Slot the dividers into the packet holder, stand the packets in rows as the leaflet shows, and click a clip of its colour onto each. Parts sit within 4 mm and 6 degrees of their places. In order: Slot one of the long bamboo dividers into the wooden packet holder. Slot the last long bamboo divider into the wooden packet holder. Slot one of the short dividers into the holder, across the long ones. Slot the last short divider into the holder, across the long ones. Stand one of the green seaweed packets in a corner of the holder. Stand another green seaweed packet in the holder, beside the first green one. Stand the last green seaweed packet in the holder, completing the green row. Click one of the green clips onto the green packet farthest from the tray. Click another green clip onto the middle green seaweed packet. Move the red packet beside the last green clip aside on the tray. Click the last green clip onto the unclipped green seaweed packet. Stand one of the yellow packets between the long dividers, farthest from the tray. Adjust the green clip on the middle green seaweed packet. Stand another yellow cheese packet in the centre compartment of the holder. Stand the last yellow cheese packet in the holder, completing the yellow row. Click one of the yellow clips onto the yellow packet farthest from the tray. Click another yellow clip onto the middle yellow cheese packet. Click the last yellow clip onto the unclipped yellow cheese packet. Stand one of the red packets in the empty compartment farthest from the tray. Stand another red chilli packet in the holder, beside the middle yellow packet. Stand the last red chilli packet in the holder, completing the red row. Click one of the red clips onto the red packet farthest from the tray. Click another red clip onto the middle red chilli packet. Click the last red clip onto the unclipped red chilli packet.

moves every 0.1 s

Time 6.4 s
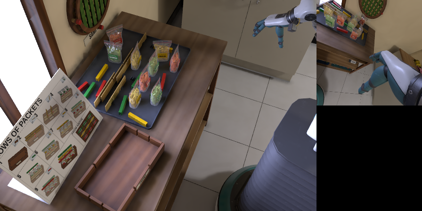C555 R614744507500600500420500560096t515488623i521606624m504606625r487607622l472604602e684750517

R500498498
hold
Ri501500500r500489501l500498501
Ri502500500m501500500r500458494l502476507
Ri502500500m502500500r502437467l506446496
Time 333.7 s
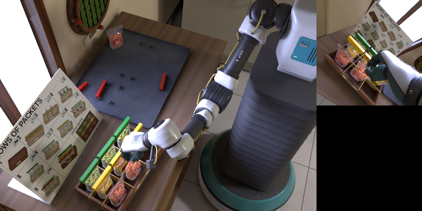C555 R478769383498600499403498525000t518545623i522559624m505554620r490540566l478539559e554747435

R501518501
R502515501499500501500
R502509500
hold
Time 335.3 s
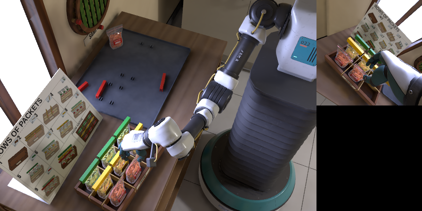C555 R478765383497600498403498525030t515525624i524570626m506569625r490540566l478539559e554746435

hold
R501498500
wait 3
Rt500499500
hold
R502498500
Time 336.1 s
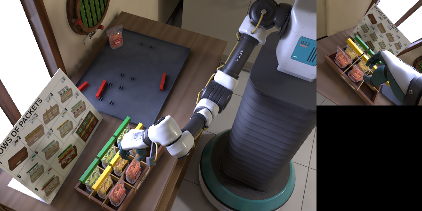C555 R478765383497600498403498525030t515524624i524569625m506569625r490540566l478539559e554746434

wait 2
R502497501
hold
B500500498
B500500490
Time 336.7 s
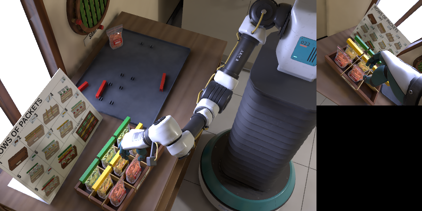C555 R478764383497600498403498525030t515524624i524569625m506569625r490540566l478539559e554746434

B500500478
B500500466
B500500455
B500500444
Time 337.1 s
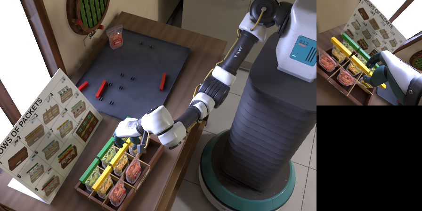C555 R471764398497600499406498534030t515524624i524569625m506569625r490540566l478539559e551746442

B500500435
B500499428
B500499422
B500500419
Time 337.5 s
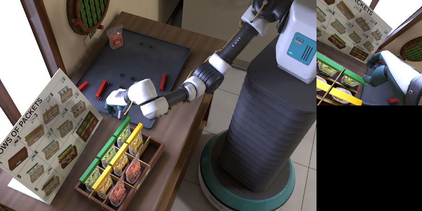C555 R460764432497600499415498552030t515524624i524569625m506569625r490540566l478539559e547746459

B500500418
B500500418
B500500421
B500500424
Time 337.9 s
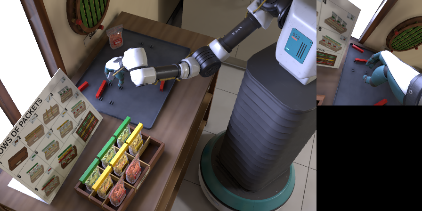C555 R457764469497600500427498568030t515524624i524569625m506569625r490540566l478539559e548746480

B500499430
B500499438
B500500446
B500500456
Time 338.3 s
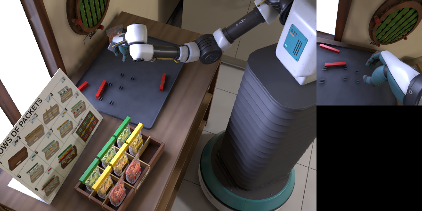C555 R461764507497600500443498582030t515524624i524569625m506569625r490540566l478539559e552746496

B500500468
B500500480
hold
hold
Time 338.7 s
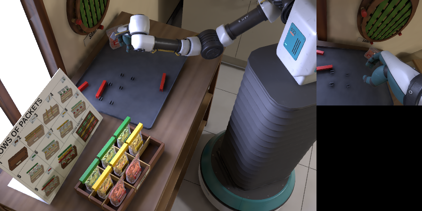C555 R464764518497600500449498586030t515524624i524569625m506569625r490540566l478539559e554746501

hold
hold
hold
R501498502
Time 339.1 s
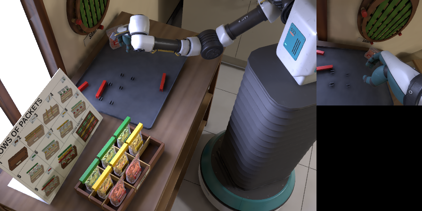C555 R464764518497600501449498586030t515524624i524569625m506569625r490540566l478539559e554746501

R499498511499498502500
R496497524498497503500
R492497539497495504500
R490497549496494505500
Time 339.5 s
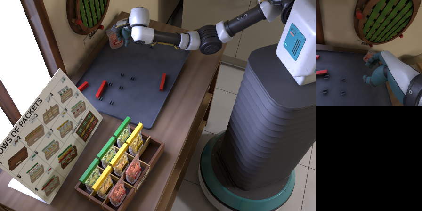C555 R461764529493600497444498583030t515524624i524569625m506569625r490540566l478539559e554746509

R489497554496493507500
R489496555495493507500
R488495555495493507500
R488496555495493506500
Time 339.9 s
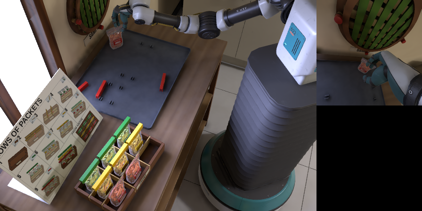C555 R456763551485598489436498577030t515524624i524569625m506569625r490540566l478539559e555744529

R490500551495494506500
R491504545496495505500
R495514529498496504500
R498519512499498502500
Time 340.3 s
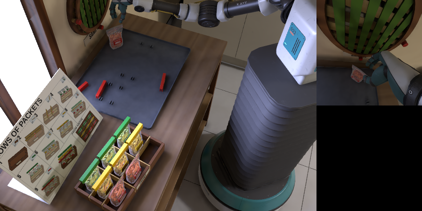C555 R452767567480597483431499573030t515524624i524569625m506569625r490540566l478539559e556739541

R501516501
hold
hold
hold
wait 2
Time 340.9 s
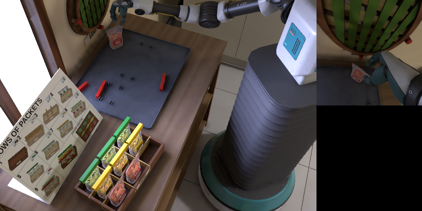C555 R452770567480597483431498573030t515524624i524569625m506569625r490540566l478539559e557741541

R502498500
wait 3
R501505499
R501512498
R502516498
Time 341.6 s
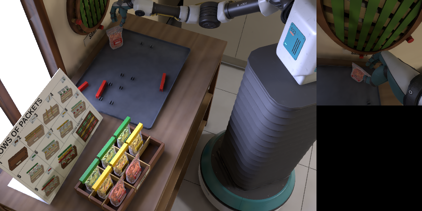C555 R452773567480597483431499573030t515524624i524569625m506569625r490540566l478539559e557741540

R502514499
R502513500
R502512499
R502507499
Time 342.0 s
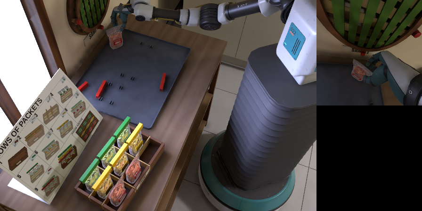C555 R452779567480597483431499573030t515524624i524569625m506569625r490540566l478539559e558743539

hold
hold
hold
Rt500507501i498496500m498496501
Rt500510500i498492498m498492497
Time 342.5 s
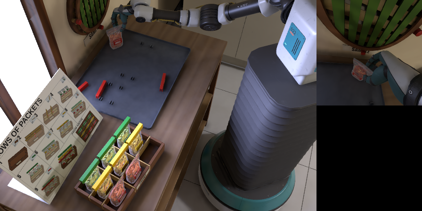C555 R452780567480597483431498573025t515527625i523567625m505567626r490540566l478539559e558743539

Rt500511499i498492498m498492497
Rt502514498i499492498m499492497
Rt502513498i499493499m500493497
Rt502512497i500494498m500493497
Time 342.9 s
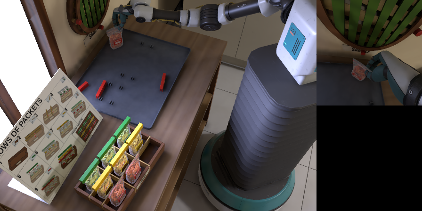C555 R452780567480597483431498573001t517542623i521558623m504557621r490540566l478539559e558743539

Rt502510497i500493497m500493496
Rt502515495i500492497m500494497
Rt501516494i499492497m501494497
Rt501518492
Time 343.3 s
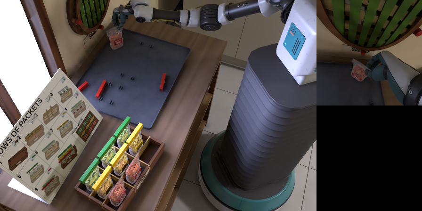C555 R452780567480597483431498573000t517544623i522557623m504555620r490540566l478539559e558743539

Rt501520490
Rt500520490
Ri499491496
R501492499
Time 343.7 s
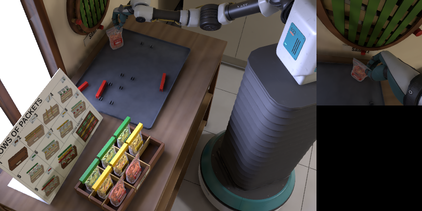C555 R452780567480597483431499573000t517545623i521558623m505555620r490540566l478539559e558743539

R501482499
R504469497500501500500
R509460492500502500500
R516454485501503501500
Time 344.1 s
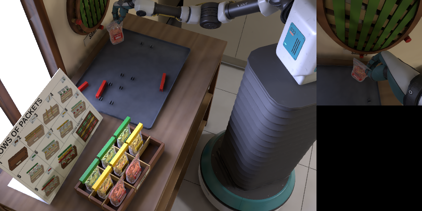C555 R454768565480597484433498574000t517545623i521558623m505555620r490540566l478539559e559742541

R523453478501503501500
R527453474501504500500
R528453473500504500500
R527455474500504500500
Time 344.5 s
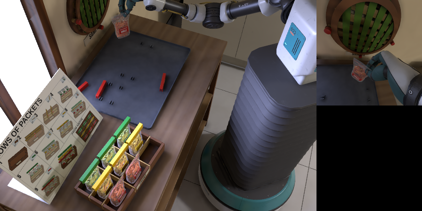C555 R464750555477596486437496578000t517545623i521558623m505555620r490540566l478539559e562744544

R526457475500504500500
R523462478500504500500
R519468482500503500500
R513478487
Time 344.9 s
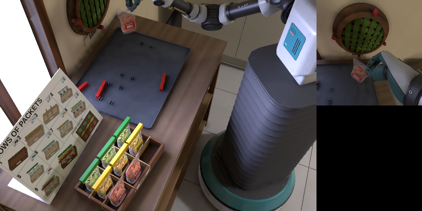C555 R472737547476596488441496581000t517545623i521558623m505555620r490540566l478539559e560744541

hold
hold
hold
hold
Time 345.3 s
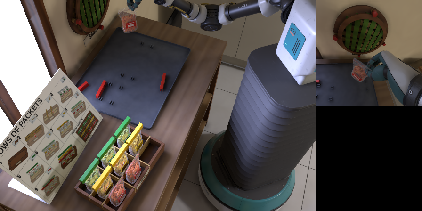C555 R473736547477596488441496581000t517545623i521558623m505555620r490540566l478539559e559744539

hold
B500500506
B500500516
B500500529
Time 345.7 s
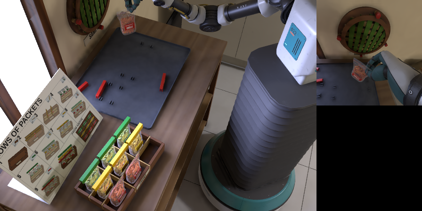C555 R471735542477596487439496579000t517545623i521558623m505555620r490540566l478539559e558744538

R501498499501501500500 B500500540
B500501551
B500501561
B500501569
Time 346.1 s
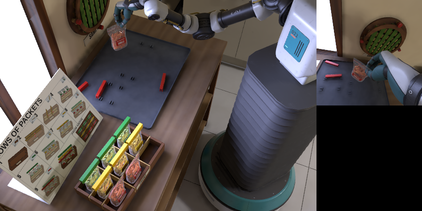C555 R461735516479597484428496569000t517545623i521558623m505555620r490540566l478539559e549744526

B500500575
B500500580
B500501582
B500501581
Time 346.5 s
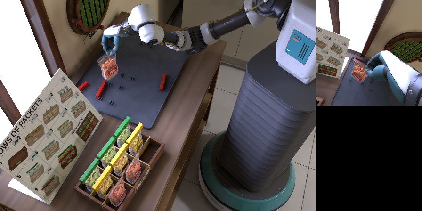C555 R455736475483597480414496551000t517545623i521558623m505555620r490540566l478539559e538744505

B500501580
B499501577
B499501572
B500500564
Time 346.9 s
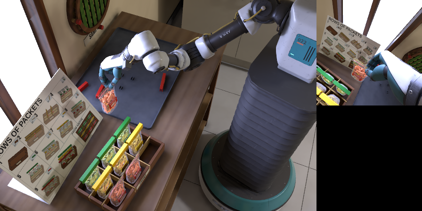C555 R458735436488597477405496531000t517545623i521558623m505555620r490540566l478539559e532744482

B500500556
R501498500 B500500545
B500500535
B500500523
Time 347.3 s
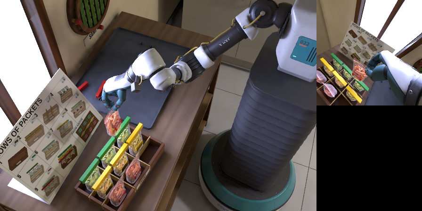C555 R463735416491597476402496520000t517545623i521558623m505555620r490540566l478539559e531744468

B500500511
hold
hold
hold
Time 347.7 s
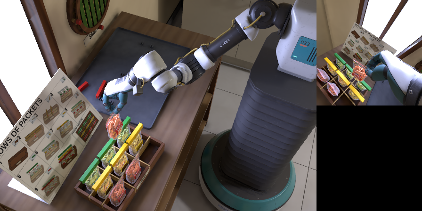C555 R464735412491597476402496519000t517545623i521558623m505555620r490540566l478539559e531744466

hold
hold
R514501499500501500500
R528504498500503501500
R543508497500504501500
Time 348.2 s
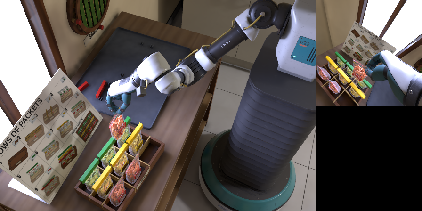C555 R468737412490597476402495520000t517545623i521558623m505555620r490540566l478539559e534746465

R550511496500505501500
R553519496500505501500
R549527496500504501500
R537536498500503501500
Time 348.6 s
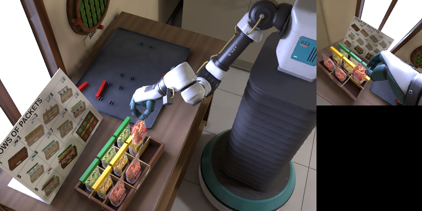C555 R488744410487596476404493527000t517545623i521558623m505555620r490540566l478539559e550758460

R523542499
R512540500501501500500
R504530500
R502516500
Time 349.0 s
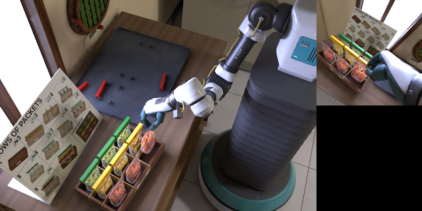C555 R494760410486596477404493528000t517545623i521558623m505555620r490540566l478539559e561766464

hold
R502499500
hold
hold
hold
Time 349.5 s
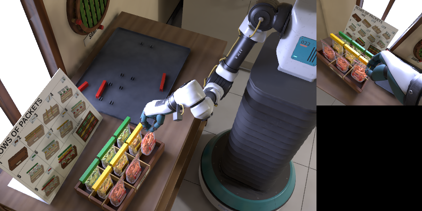C555 R494762410486596477404493528000t517545623i521558623m505555620r490540566l478539559e562767465

hold
R501498500
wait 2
R502504499500503501500
R502509499500505502500
R503512499
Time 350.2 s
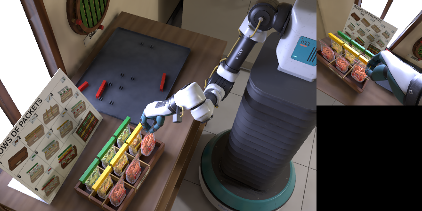C555 R494764410484596478405492532000t517545623i521558623m505555620r490540566l478539559e564767464

R502511500
R501511501
R501513501
R502516501
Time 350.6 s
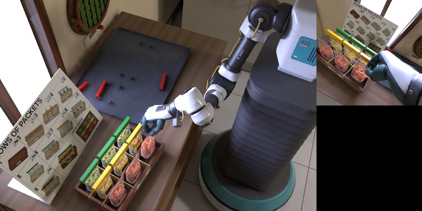C555 R494769410484596478406491532000t517545623i521558623m505555620r490540566l478539559e566769466

R502518500
R502517500
R501513500
R501507500
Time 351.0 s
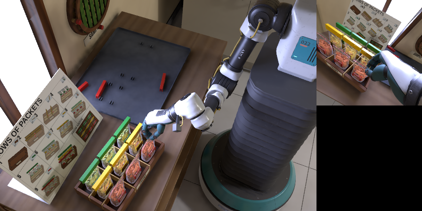C555 R494776410483596478406491532000t517545623i521558623m505555620r490540566l478539559e568770469

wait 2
Rt500514493i500492497m500495498
R501500500500500500500t500505498i500497499m500498499
Rt500499500i500501500m500501500
Rt500497500i499503500m500503500
Rt500495500i499505500m500505500
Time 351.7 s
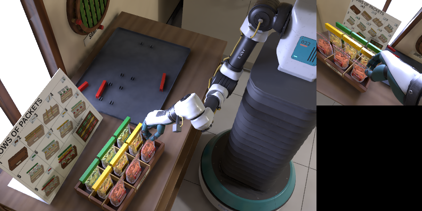C555 R494777410483596478406491532001t518543623i521560623m505557620r490540566l478539559e569770470

Rt498481501i501514502m500515503
Rt498482501i502512502m501512504
Rt498487501i502505501m501507503
Rt499495501m501501502
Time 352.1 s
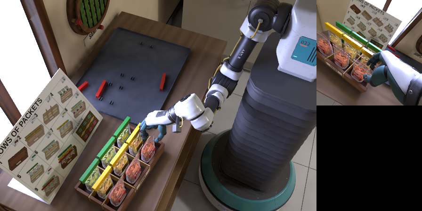C555 R494777410483596478406491532031t516525624i522572625m505570624r490540566l478539559e569770470

Ri501498500m501501501
hold
Rt500499500
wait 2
R502496500
R501486500
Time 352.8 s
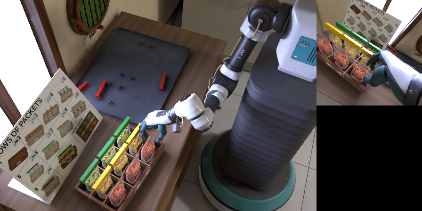C555 R494777410483596478406491532033t515523624i523571625m506571625r490540566l478539559e569770469

R501475500
R501469500
R502472500
R501481500
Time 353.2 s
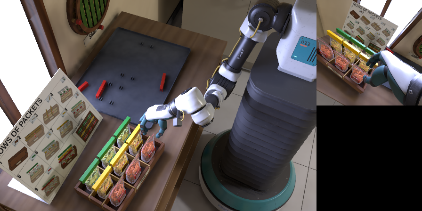C555 R494768410483596478406491532033t515523624i523571625m506571625r490540566l478539559e565768465

hold
hold
hold
B500500496
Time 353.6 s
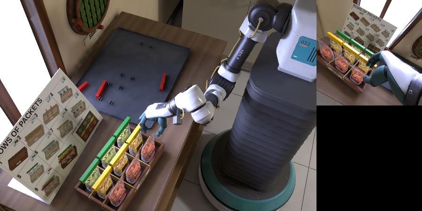C555 R494765410483596478406491532033t515523624i523571625m506571625r490540566l478539559e565768465

B500500483
B500499465
B500499449
B500499438
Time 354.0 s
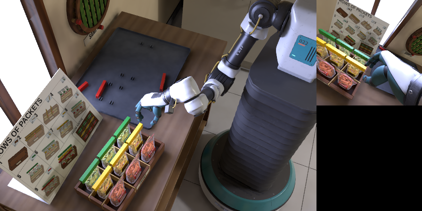C555 R488765425481596480410491543033t515523624i523571625m506571625r490540566l478539559e565768471

B500499433
B500499436
B500499446
B501499461
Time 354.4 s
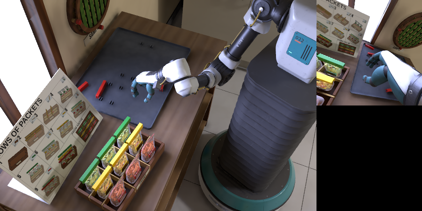C555 R483765451478596483418491557033t515523624i523571625m506571625r490540566l478539559e566768484

B501499479
hold
hold
hold
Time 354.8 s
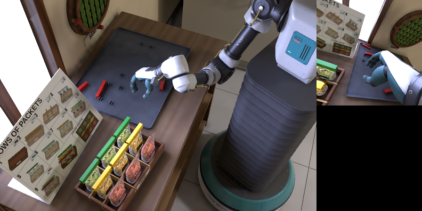C555 R482765455477596484420491559033t515523624i523571625m506571625r490540566l478539559e566768486

R502498500
hold
hold
R491502507501497499500
R480507515502494497500
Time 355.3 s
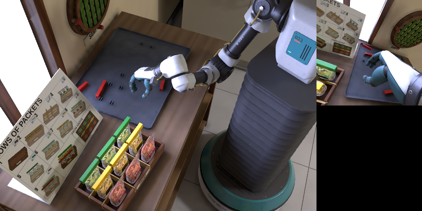C555 R480766456479596484418491557033t515523624i523571625m506571625r490540566l478539559e565768488

R469512524502492495500
R463516529503490493500
R458517532504488493500
R456517532504488494500
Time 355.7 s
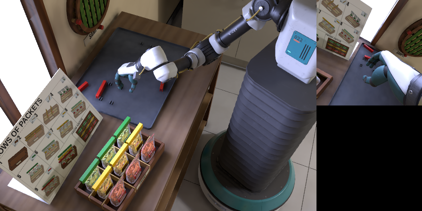C555 R465774468490599486410497544033t515523624i523571625m506571625r490540566l478539559e553761505

R457516532504488494500
R456516532505488494500
R456517532505487495500
R457518531505488495500
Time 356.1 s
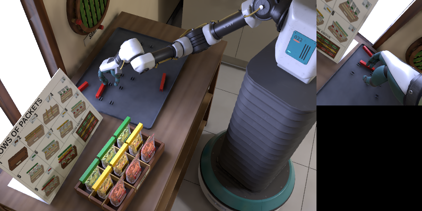C555 R447781482501600492404504528033t515523624i523571625m506571625r490540566l478539559e543751512

R460519529505489496500
R465521525505490497500
R479524515503493498500
R493525506
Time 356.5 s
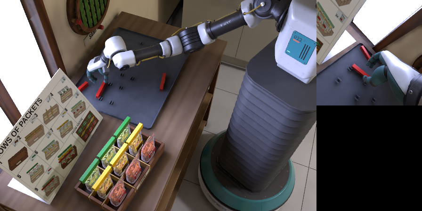C555 R435791491508600497402508517033t515523624i523571625m506571625r490540566l478539559e535744506

R500516500
R502505500
R502498499
hold
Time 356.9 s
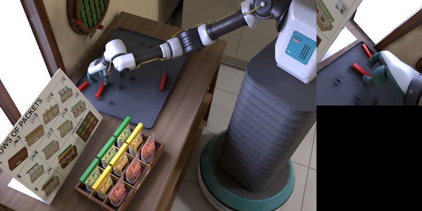C555 R435794491507600498402507517033t515523624i523571625m506571625r490540566l478539559e536744504

hold
R501505499501500500500
R501512498
R501517498
